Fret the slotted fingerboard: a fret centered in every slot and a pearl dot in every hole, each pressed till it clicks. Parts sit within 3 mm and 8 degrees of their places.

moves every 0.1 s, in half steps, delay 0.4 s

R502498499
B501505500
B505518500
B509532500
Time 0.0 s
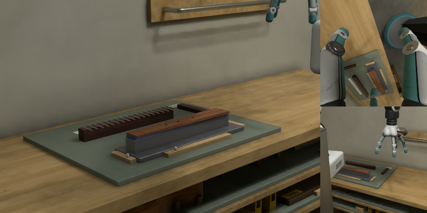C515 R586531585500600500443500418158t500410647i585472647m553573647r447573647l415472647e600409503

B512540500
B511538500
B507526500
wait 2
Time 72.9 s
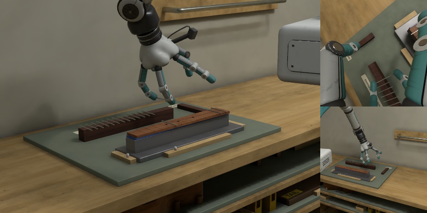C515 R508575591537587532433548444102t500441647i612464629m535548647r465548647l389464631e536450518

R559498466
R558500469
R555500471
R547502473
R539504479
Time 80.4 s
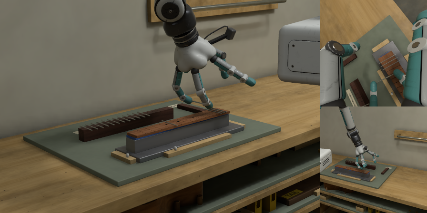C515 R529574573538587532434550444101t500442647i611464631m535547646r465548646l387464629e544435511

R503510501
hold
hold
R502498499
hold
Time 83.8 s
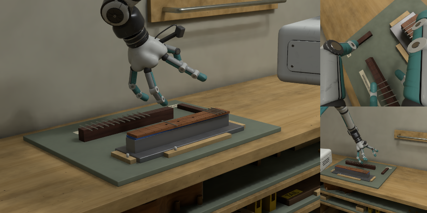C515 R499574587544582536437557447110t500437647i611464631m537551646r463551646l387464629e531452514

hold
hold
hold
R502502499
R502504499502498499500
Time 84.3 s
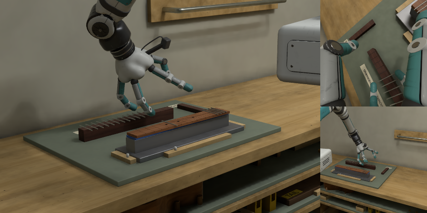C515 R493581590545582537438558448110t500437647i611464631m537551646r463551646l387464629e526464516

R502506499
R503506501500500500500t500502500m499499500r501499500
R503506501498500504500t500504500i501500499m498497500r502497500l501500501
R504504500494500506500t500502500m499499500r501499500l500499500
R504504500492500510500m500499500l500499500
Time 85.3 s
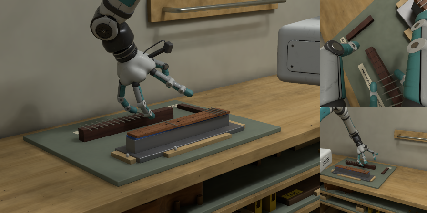C515 R493584590540585534435553445105t500439647i610464632m536549646r464549646l387463629e527465517

R502496499i502499498
R502494499m500502500
R502490499
R506484499
R515470493m499500500
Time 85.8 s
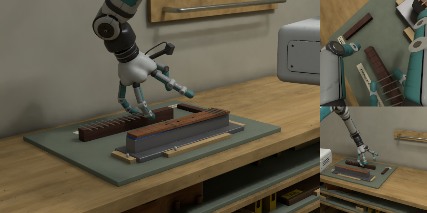C515 R493585590539586533435551444100t500442647i613463629m535546647r466547646l387464629e527465518

R523460488m500499500
R533460482
R543468478
R550478474
R555484471m499500500
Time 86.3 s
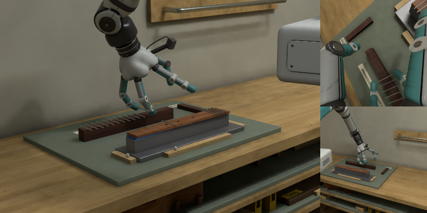C515 R494581589539586533435551444102t500442647i613463629m535548647r466548646l387464629e528461517

R557492467
R562496467
R563498466
R562498467
R560500468
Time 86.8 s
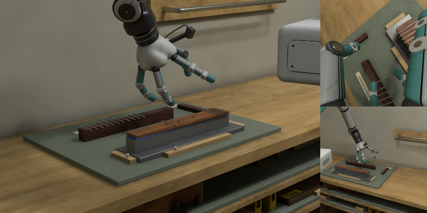C515 R507574582539586533435551444102t500441647i613463629m535548647r466548646l387464629e534447514

R557500470
R553500472
R545502474
R537506480
R528508485
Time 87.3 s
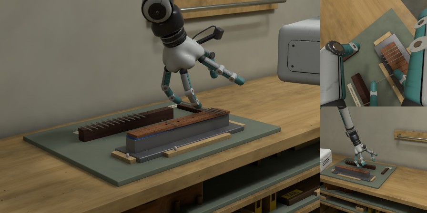C515 R523574573539586533435551444102t500441647i613463629m535548647r466548646l387464629e541438511

R516512492
R505514497
R502510499
hold
hold
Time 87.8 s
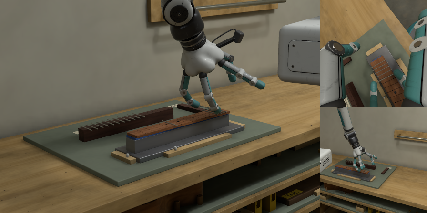C515 R533575568539586533435551444102t500441647i613463629m535548647r466548646l387464629e545434510

hold
R499502498
R498506497500502500500
R499506498
R502504499t500498500m501501500r499501500
R502502499t500495500m502503500r497503500
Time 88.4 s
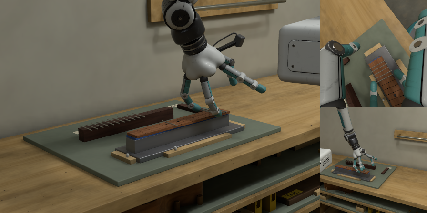C515 R533577568539586533435551444102t500441647i613463629m535548647r466548646l387464629e544435511

Rt500496500m503504500
R502500499m502503500
Rm501501500
R503496498
R502492499
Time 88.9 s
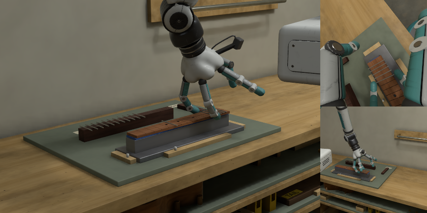C515 R532579568539586532434551445106t500439647i613463629m536549647r464549646l387464629e543436511

R502486499
R498482501
R486480508
R468480517502500499500
R451484523
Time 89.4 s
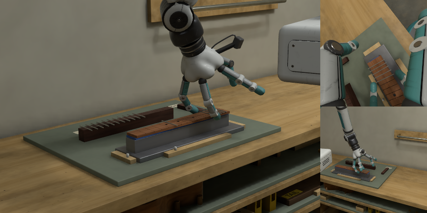C515 R532578567539586532434551445110t500437647i613463629m537551647r463550646l387464629e543436511

R436488530502500496500
R426492536504500495500
R420496538
R418498539503498498500
R418498539503498498500
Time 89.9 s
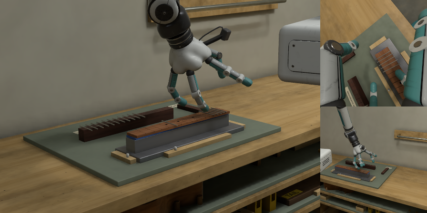C515 R524574571540585533435552445110t500437647i613463629m537551647r463550646l387464629e542436510

R424504537503500498500
R433512532503500498500
R446524526503500498500
R460530520
R480530510
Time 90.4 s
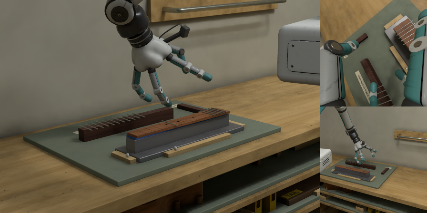C515 R501573582543583536437556446110t500437647i613463629m537551647r463550646l387464629e532448512

R495520503
R503510501
hold
hold
hold
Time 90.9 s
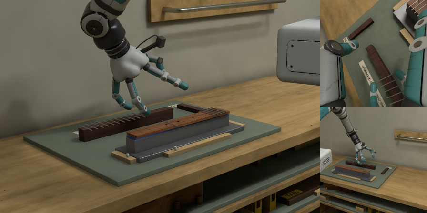C515 R490580587545582537438558447110t500437647i613463629m537551647r463550646l387464629e525464514

R502502499
R502504499502498499500
R503506501
R504508500500500500500t500502500m499499500r501499500
R503506501498502504500t500503500i499500501m498498500r502498500
R502504499495500508500t500509500i497501502m495494500r505493500l504501503
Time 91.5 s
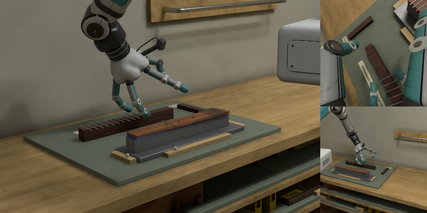C515 R490581587544582537438558447110t500437647i613463629m537551647r463550646l387464629e524465515

R503504501492500510500t500502500i499500500m498498500r502498500l500499500
R504504500490500511500t500505500i500501500m497495500r503495500l500499500
R503504501t500498500i502500498m501500500r500501500l498499498
R503504501m500501500
Rm500501500r499502500
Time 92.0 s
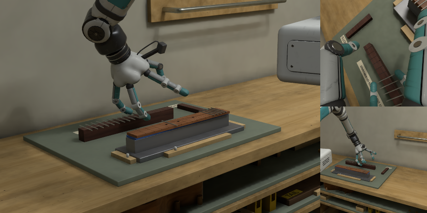C515 R490583587543582537437557447106t500439647i613463629m536550647r464549646l387464629e525466515

Rr499502500
Rm499501500r500501500
R503494498
R503490498
R504484500
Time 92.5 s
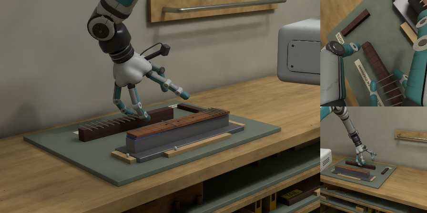C515 R490585587539586533434551444100t500442647i612464629m535547647r466546646l388463629e526465516

R513470494m500499500
R523460488
R536460482
R545468477
R550476474
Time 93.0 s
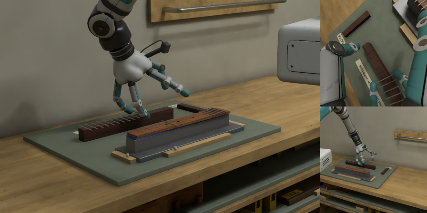C515 R491583587539586533434551444101t500442647i613464629m534548647r465547646l387463629e526464516

R556484473
R559492471
R563496468
R564498467
R563498466
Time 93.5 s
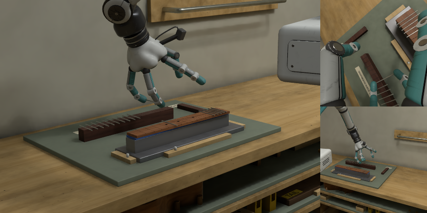C515 R501574582538586533434551444101t500442647i613464629m535547647r465548646l387463629e532450513

R560498468
R558500472
R554502474
R546502476
R537504480
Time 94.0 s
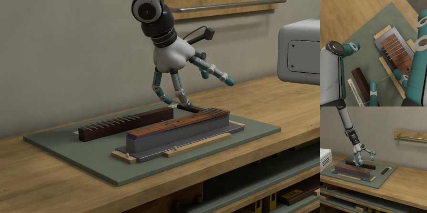C515 R517574573538586533434551444101t500442647i613464629m535547647r465548646l387463629e538439510

R528508485
R516512492
R508514498
R503510501
R502504499
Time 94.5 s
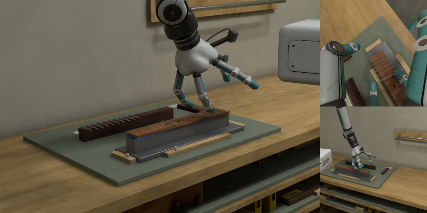C515 R529575567538586533434551444101t500442647i613464629m535547647r465548646l387463629e543434509

hold
R502498499
hold
hold
R501502497500502500500
R500504496
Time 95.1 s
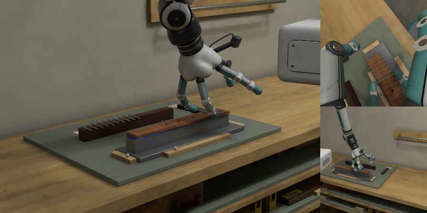C515 R531578566539586533434551444101t500442647i613464629m535547647r465548646l387463629e543435509

R500506496500502500500
R501506497t500497500m501502500r499502500
Rt500495500m502504500r497503500
Rr498503500
hold
R503498501m501501500
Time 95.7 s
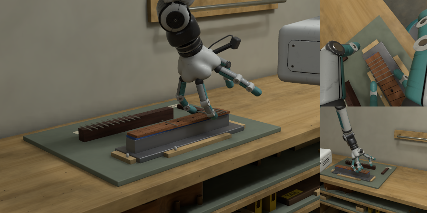C515 R530578565539586532434551445101t500442647i613464629m535547647r465548646l387463629e542436510

R503494501
R502490499
R502486499
R498482501
R485482507
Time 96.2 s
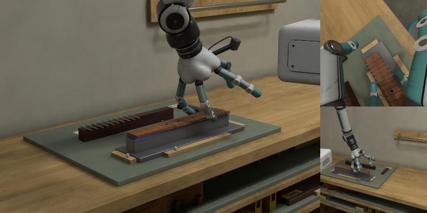C515 R530579565539586532433551445109t500437647i613464629m537551647r463550646l387463629e542436510

R471482513502500499500
R458486519
R447490525503500498500
R438492529502498496500
R432494530502498496500
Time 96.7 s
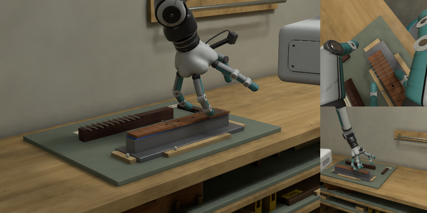C515 R529575566539586532433551445109t500437647i613464629m537551647r463550646l387463629e542434509

R428496532503500498500
R429498534503500498500
R428498532503498498500
R432502530503498498500
R438508529503500498500
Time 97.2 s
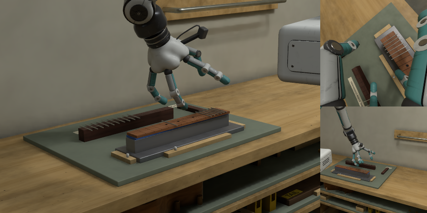C515 R511573574542584534436554446109t500437647i613464629m537551647r463550646l387463629e536441509

R447516525
R459524521502498499500
R472530515
R488526507
R498518501
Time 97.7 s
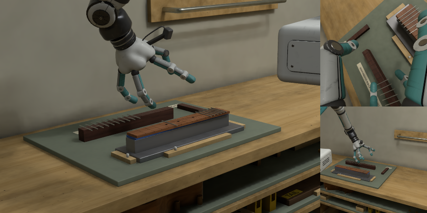C515 R492574582544582536437557447109t500437647i613464629m537551647r463550646l387463629e527455511

hold
hold
R503500501
R503500501
hold
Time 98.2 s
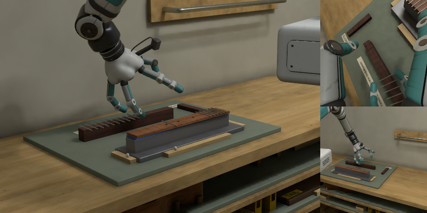C515 R487581585544582537438558447109t500437647i613464629m537551647r463550646l387463629e523466513

R502500499502500499500
R502504499
R502506499502500499500
R503506501500500500500t500502500m499499500r501499500
R503504501498500504500t500504500i500500501m498497500r502497500l501501501
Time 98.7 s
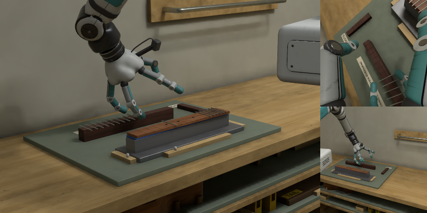C515 R487581585544582537438558447109t500437647i613464629m537551647r463550646l387463629e523466513

R503504501494500509500t500501500m500499500r500499500l500501500
R503504501492500510500t500502500m498498500r502498500l499500500
R504504502492500510500t500507500i498500501m496495500r504495500l500500501
R504504500t500499500i500499500m499500500r501500500l500499500
R503506498t500501500i501500499m500499500r500500501
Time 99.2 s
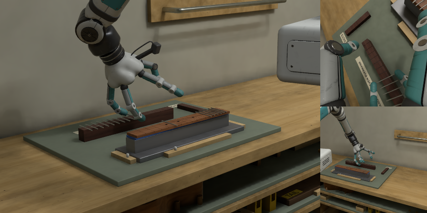C515 R487583585543582537437557447106t500439647i613464629m536549647r464549646l388464629e523467513

Ri501500499r499501500
Rl497499498
R503494501i501499499
R503492501i504499496l498500498
R503488501i504499496
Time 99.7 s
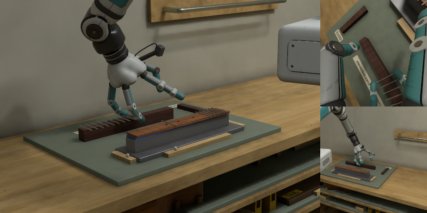C515 R487585585539586533434551445102t500441647i613463629m535547647r465547647l389464631e524466515

R506482499i502499498
R516468492i502499498
R527460486
R538462481i501500499
R546470479
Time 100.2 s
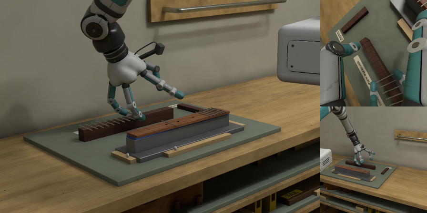C515 R487584585539586533435551445101t500441647i612464630m535547647r465547647l387463629e524465515

R553478475
R558486472
R561492470
R564496467
R566498469
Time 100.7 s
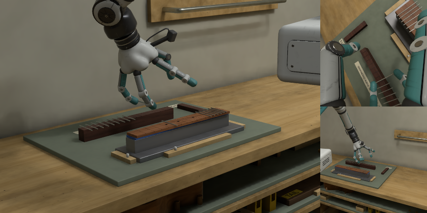C515 R494575581539586533434551444101t500441647i613463629m535547647r465547647l387463629e529453512

R566498469
R561500470
R558500472
R553502475
R545502477
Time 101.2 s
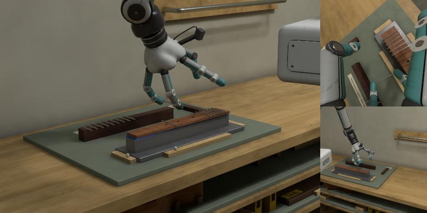C515 R512574572539586533435551444101t500441647i613463629m535547647r465547647l387463629e536441509

R536504482
R527508486
R515514493
R508516498
hold
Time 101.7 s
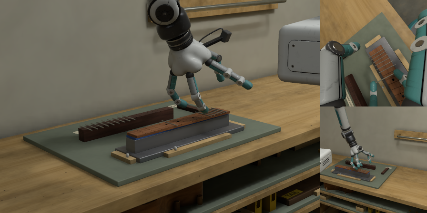C515 R526574565539586533434551445101t500441647i613463629m535547647r465547647l387463629e541435507

hold
hold
hold
R498502497500502500500
R497504495500504500500
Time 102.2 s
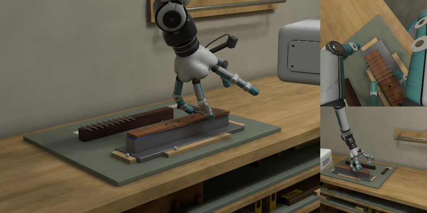C515 R528577564539586533434551445101t500441647i613463629m535547647r465547647l387463629e541435508

R498506497
R501506497t500498500m501502500r499501500
Rt500495500m502504500r498504500
hold
Rt500497500
R503498501r499501500
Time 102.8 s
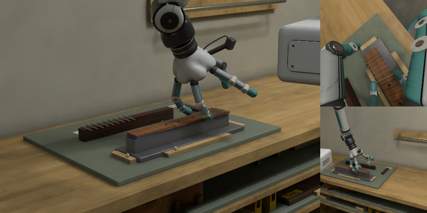C515 R527578563540586532434551446101t500441647i613463629m535547647r465547647l387463629e540436508

R503496501
R503492501
R502486499
R500482500
R489482505
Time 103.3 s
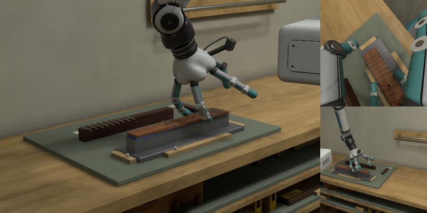C515 R527579563540586532434551446110t500437647i613463629m537551647r463551647l387463629e540436508

R474484511502500499500
R458486519
R448488522502498499500
R440492528502498496500
R434496531
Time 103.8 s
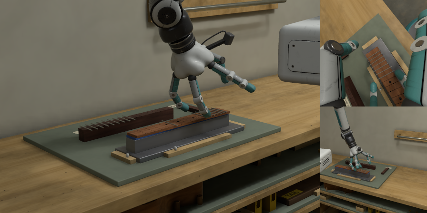C515 R526575564540586532434551446110t500437647i613463629m537551647r463551647l387463629e541435507

R428496532503500498500
R427496533503498498500
R427498531503498498500
R430500531
R438506529503500498500
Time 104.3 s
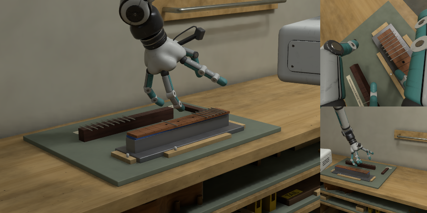C515 R509573571542584534435554446110t500437647i613463629m537551647r463551647l387463629e535441508

R446514526
R456524520502498499500
R467530515
R484528508
R497520502
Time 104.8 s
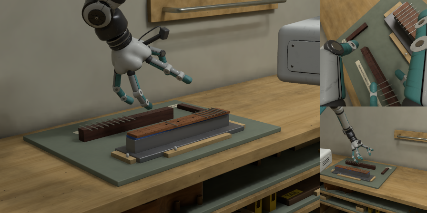C515 R492573579544582536437557447110t500437647i613463629m537551647r463551647l387463629e526455510

R503508501
R504502500
hold
hold
R503500501502500499500
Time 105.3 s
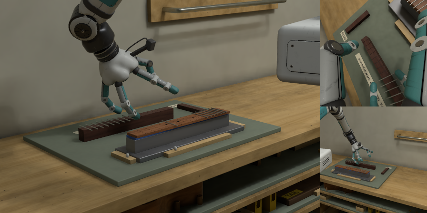C515 R484581582544582537438558447110t500437647i613463629m537551647r463551647l387463629e522466512

R502504499503500498500
R502506499
R502506499t500502500m499499500r501499500
R503506501497500502500t500503500i499500501m498498500r502498500
R503506501494500506500t500509500i496501503m495493500r505493500l504501503
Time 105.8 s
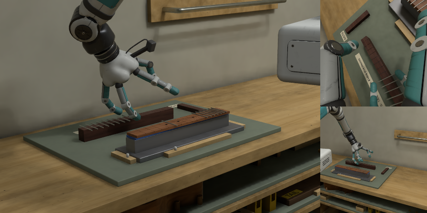C515 R484581582545581538438559448110t500437647i613463629m537551647r463551647l387463629e522467512

R506504501494500509500t500502500i500500499m499498500r501498500l499500500
R506504501492500510500t500504500i500500499m498496500r503496500l499500500
R503504501t500498500i503499498m500501500r500501500l498499498
R502504499498500504500t500499500i501500500
R502502499i501500500m500501500
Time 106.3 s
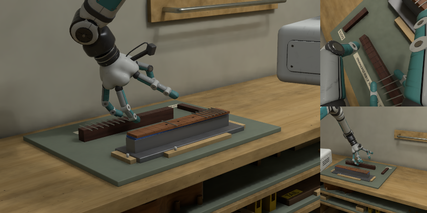C515 R484584582543583536437556446101t500442647i611464631m534548647r466547647l389464631e521468512

hold
Rl498499498
R502494499
R502490499
R504484500l496499496
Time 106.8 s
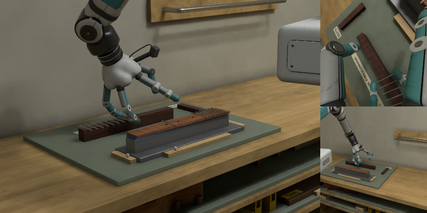C515 R484585582539586533435552445101t500442647i613463629m534547647r465547647l391464632e523467513

R515472493
R526460489
R537458484l498499498
R544466480
R551476476
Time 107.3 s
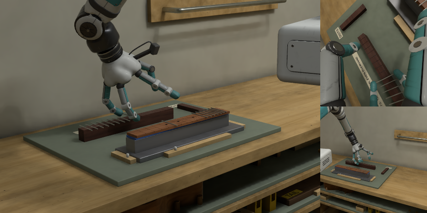C515 R484582582539586534435552445101t500442647i613463629m535547647r465547647l391464633e523465513

R559484473l496499496
R564492470
R566496469
R564498467l497500498
R564498467
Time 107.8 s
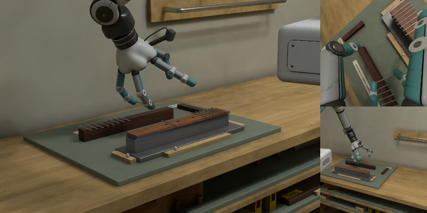C515 R493574577539586534435552445101t500442647i613463629m535547647r465547647l392464633e528451510

R564500470l496499496
R560500472
R553500475
R547502478
R540506480
